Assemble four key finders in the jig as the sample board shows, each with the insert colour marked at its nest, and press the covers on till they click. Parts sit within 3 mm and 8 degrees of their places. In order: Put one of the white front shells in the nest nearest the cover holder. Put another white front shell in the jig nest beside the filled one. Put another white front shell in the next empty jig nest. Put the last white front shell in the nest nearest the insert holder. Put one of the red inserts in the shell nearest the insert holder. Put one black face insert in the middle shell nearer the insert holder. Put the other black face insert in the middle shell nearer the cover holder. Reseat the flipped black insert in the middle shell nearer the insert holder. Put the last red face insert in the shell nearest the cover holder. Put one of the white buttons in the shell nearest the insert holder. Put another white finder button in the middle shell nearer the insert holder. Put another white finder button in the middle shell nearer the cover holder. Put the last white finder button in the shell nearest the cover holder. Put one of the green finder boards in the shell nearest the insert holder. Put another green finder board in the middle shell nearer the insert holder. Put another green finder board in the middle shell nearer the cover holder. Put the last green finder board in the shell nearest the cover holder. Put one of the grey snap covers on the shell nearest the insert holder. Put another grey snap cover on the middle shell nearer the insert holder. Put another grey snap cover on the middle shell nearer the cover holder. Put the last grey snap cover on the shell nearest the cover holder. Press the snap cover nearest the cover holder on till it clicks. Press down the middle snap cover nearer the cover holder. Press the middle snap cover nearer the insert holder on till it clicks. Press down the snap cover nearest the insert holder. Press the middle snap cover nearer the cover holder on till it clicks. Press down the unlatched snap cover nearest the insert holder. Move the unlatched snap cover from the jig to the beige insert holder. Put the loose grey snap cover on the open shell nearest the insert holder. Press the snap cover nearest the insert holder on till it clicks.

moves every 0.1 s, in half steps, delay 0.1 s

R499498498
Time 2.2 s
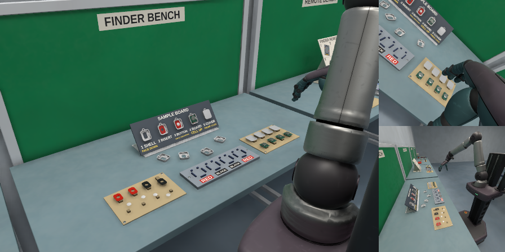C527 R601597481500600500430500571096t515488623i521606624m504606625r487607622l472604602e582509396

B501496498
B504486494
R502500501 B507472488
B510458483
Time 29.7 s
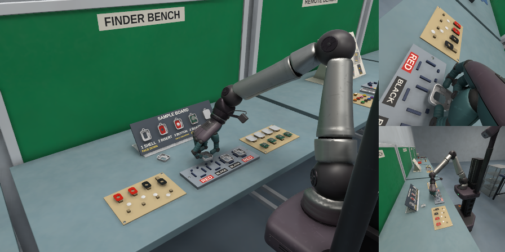C527 R513646473500600501414500449020t517523607i517570608m506545565r490541558l479541553e598546452

hold
hold
hold
hold
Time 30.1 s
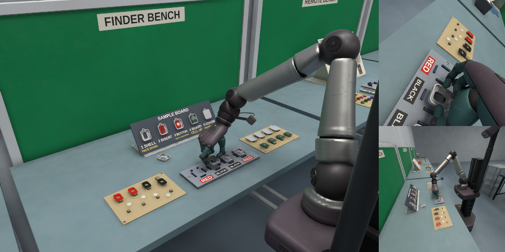C527 R518648470500600500420500440020t517523607i517570608m506545565r490542558l479541552e600546452

R502512500497502495500
R504524501491502493500
R504530501491502493500
R502526500t500502499i500496498
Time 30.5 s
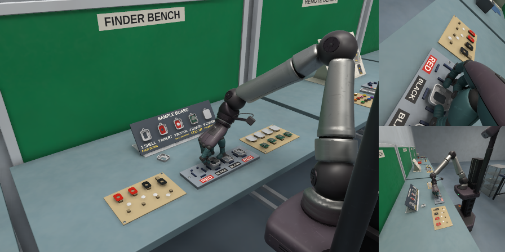C527 R518650470502600497420500440020t517523607i517570608m506545565r490542558l479541552e600547454

R502516498t500501500i500499500
Rt500499500i500501500
R502502498t499496500i500503500
Rt499495500i500505500
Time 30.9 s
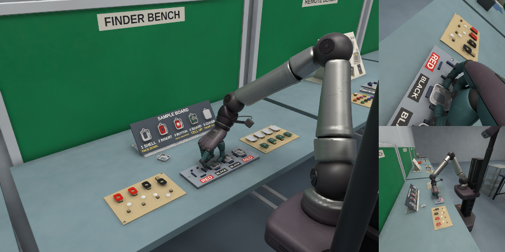C527 R518652470503600495419500441020t517522607i517570608m506545565r490542558l479541552e599549457

Rt500497500i500505500m500499502r500500502l500500502
Rt500499500i499503500m500499505r500498503l500500503
Rm500500506r500499506l500499503
Rm500500506l500500503
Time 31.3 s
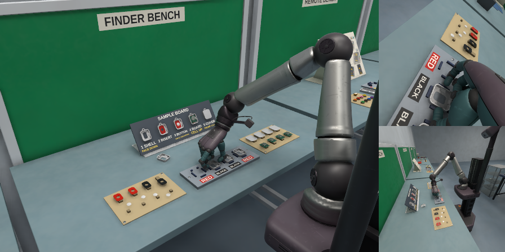C527 R518653470503600495419500441026t516518607i516575608m506544568r490541560l478541554e599549457

Rm500500505r500500504l500500502
Rl500500502
Rr500500502
hold
Rl501500501
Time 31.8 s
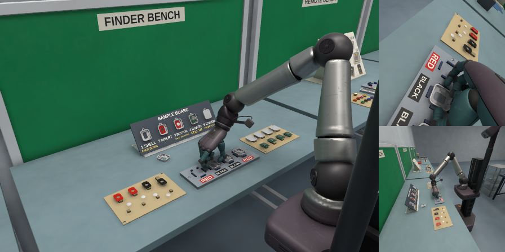C527 R518652470503600495419500441026t516518607i516575608m506544574r490540565l478540558e599549457

hold
R502496498l500499501
R500486500l500499501
R494474501500498500500t500499500i500501500
R472464510502492500500
R445460518502486502500
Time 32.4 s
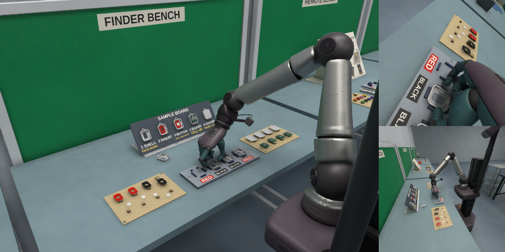C527 R518650470504600495420500440027t516518607i516576608m506544574r490540566l478539559e599548456

R413466529502480502500
R391474538502480502500
R378484542504478503500
R374494543504478503500
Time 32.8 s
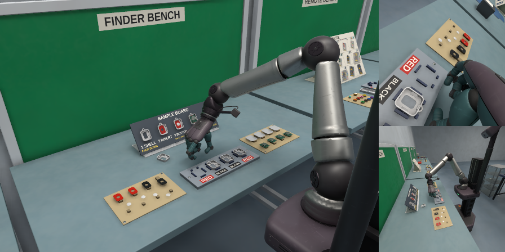C527 R505645475503600497426500433028t516517607i516576608m506544574r490540566l478539559e592551461

R372502543504478503500
R374512543503478505500
R383522538503480505500
R400530533503480505500
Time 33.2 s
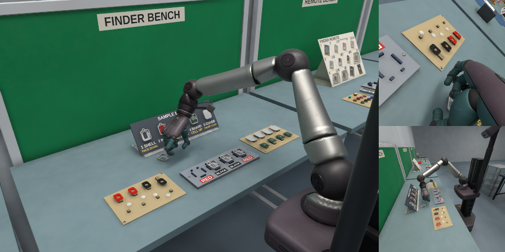C527 R484646482502600498435500424028t516517607i516576608m506544574r490540566l478539559e576562471

R428534523504482503500
R455532515504482503500
R479522507
R491512503
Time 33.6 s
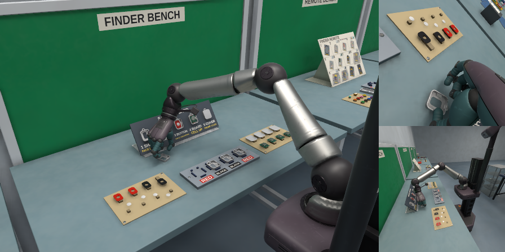C527 R473651486501600500443500418028t516517607i516576608m506544574r490540566l478539559e563574475

hold
hold
hold
R502504502t500502500i500498500
R503508505t500503499i500497499
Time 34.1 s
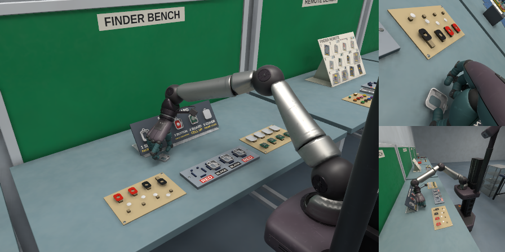C527 R472652486500600500444500417028t516517607i516576608m506544574r490540566l478539559e561576476

R503514505t500502500i500498500
R504518503500498500500t500502499i500498499l501500500
R502518502t500500501i500501500
R502514500t500499500i500501500
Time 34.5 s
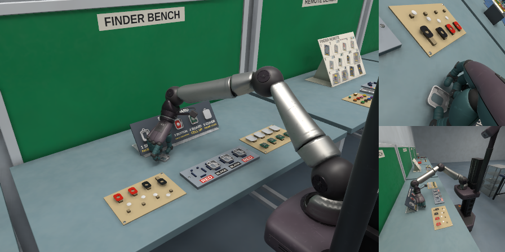C527 R472654487500600500444500417024t516520606i516574607m506544574r490540566l479539559e561577476

Rt500499500i500501500
hold
hold
Rt501504500i501495500
hold
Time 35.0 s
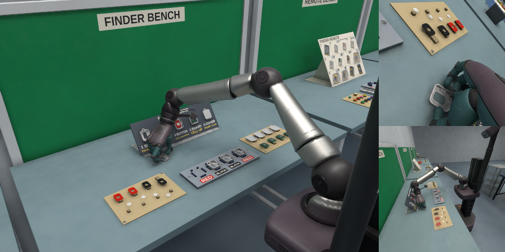C527 R472656487500600500445500417025t516519606i516575607m506544574r490540566l479539559e561578477

Ri500495500
Rt500501500
Rt499499500
Rt499501499i500497499m500500497r500500497l500500497
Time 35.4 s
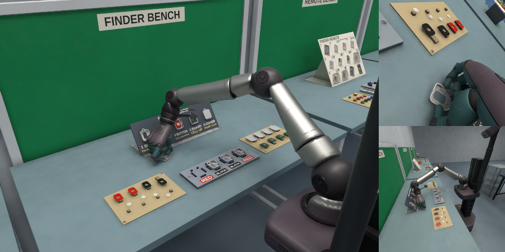C527 R472656487500600500445500417020t517522607i517570608m506544574r490540566l479539559e561578477

Rt500502499
R502486498500502502500t501504499i501496499m500500497r500500497
R507470495500504502500m500500497r500500497l501501498
R525454480500510502500i501495499m500500497l501501498
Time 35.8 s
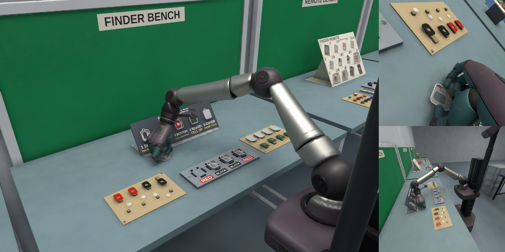C527 R472656487500600500445500417020t517522606i517570608m506544571r490540563l479540556e561578477

R549444461500516500500m500500497r500500497l500501498
R576448439500522500500t499503499m500500497r500500497l500500498
R597458424500524500500
R609474412498526500500m500500497r500501498l500501498e602396431
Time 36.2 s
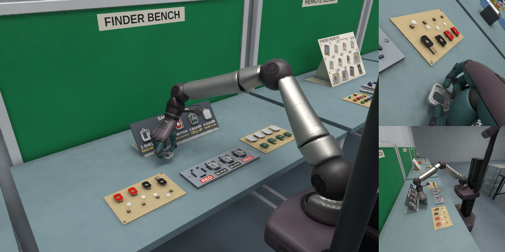C527 R477648482500600500439500421019t517522607i517570608m506544567r490540560l479541554e569568473

R613486408498526500500e599404422
R609496412498526500500
R599506420500526500500m500501500r500502499
R579512437500524498500
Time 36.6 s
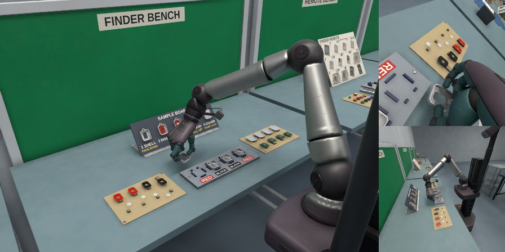C527 R494645469499600500428500430019t517522607i517570608m506544564r490541558l478542552e584553462

R555518456500520498500
R532514475
hold
hold
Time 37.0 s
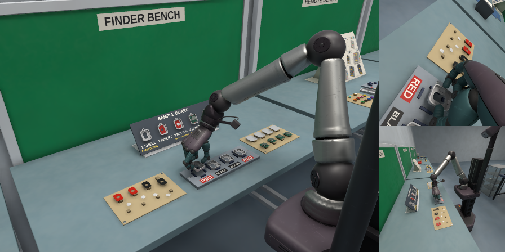C527 R504647460500600500421500439020t517522607i517570608m506545565r490543557l478542552e592546454

hold
hold
R504510501493504495500
R504522501487504492500
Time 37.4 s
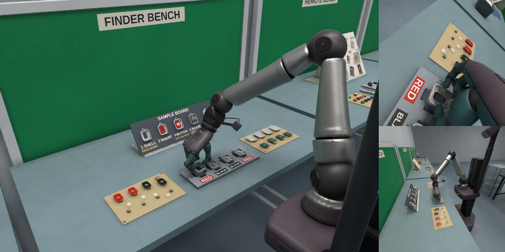C527 R505648460500600500420500439020t517522607i517570608m506545565r490543557l478542552e592546453

R504528501487504492500
R502524500t500502499i500496499
R502514500t500501500i500499500
Rt500499500i500501500
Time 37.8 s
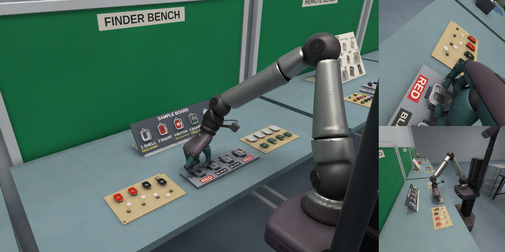C527 R505652460504600494419500441020t517522607i517570608m506545565r490543557l478542552e591549457

Rt500496500i500503500
Rt498495500i500505500
Rt499497500i499505500m500499504r500498503l500498502
Rt500499500m500500506r500498504l500499503
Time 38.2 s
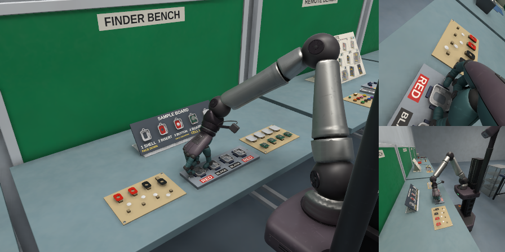C527 R505652460504600494419500441026t516518607i517573608m506545565r490543557l478542552e590549458

Rm500500506r500499503l500500504
Ri500500499m500500505r500498503l500500503
Rm500499504r500498503l500500503
Rr500499503
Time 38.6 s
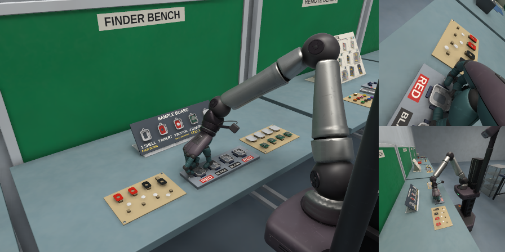C527 R505652460504600494419500441027t516518607i516575608m506544572r490540562l478541556e590549458

Rr500500502
Rr500501503l501499502
hold
hold
R498484498
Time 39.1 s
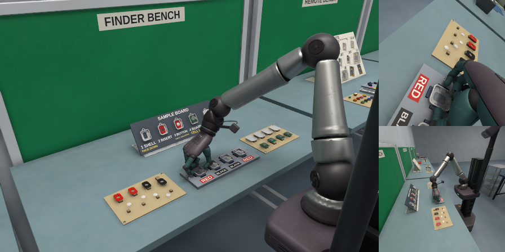C527 R505652460504600494419500441026t516518607i516575607m506543574r490540566l479540559e590549458

R491470493t500505499i500496500
R465456480t500503499i500498500m500500499r500500499
R433454463502500502500t500504499i500497500m500500501r499500500
R401460448t500501500m500501500
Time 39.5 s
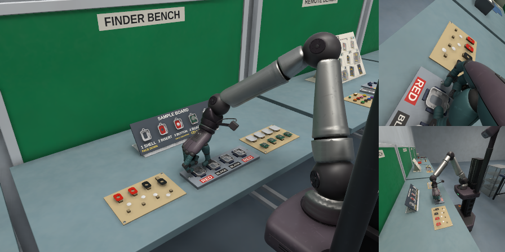C527 R504649459504600494419500441022t516521606i517573607m506543574r490540566l479539559e590548456

R378470439504500503500t500501500m500500501
R369480433504500503500t500499500i500498500m500500499
R363488430504498503500t500499500i500500501m500499500
R363494430t500502500i500498500m500500499r501500499
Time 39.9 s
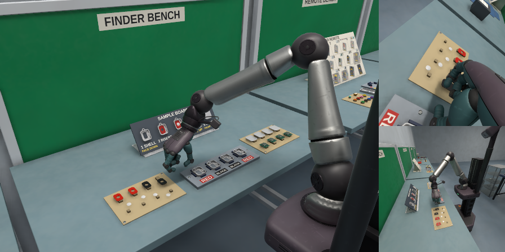C527 R486644451503600496419500441020t516522606i517571607m506544574r490540566l479539559e580548455

R363498430503498505500t500501500i500501500m500500501r501500500
R363506430503500505500
R365512431503500505500i500501500
R373522434503500505500
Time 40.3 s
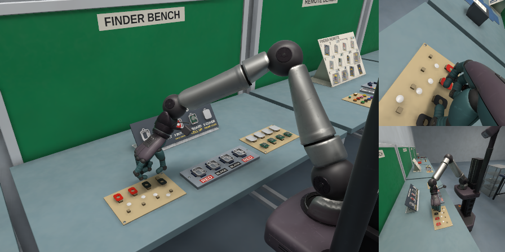C527 R464643440502600497420500440019t516523606i517571608m506543574r490540566l479539559e563554455

R384530439
R414534454503500505500
R442534469504500503500
R472524486504500503500
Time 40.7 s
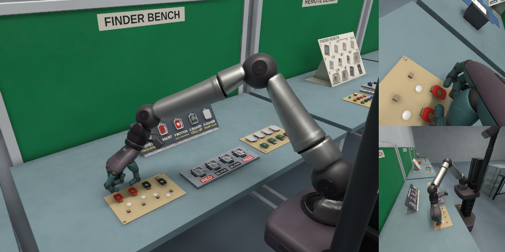C527 R445648431501600498420500440020t516523606i517571608m506543575r491540566l479539559e546561451

R489514492
hold
hold
hold
